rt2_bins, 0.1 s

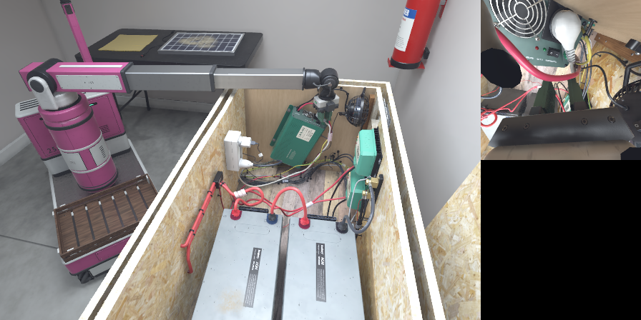R 709 989 391, -1 4 -100, 24 97 3, 24. Camera 1542 114 1138, -68 36 -64, 50 86 -5

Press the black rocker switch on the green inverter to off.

0 131 133 128 128 128 128 190
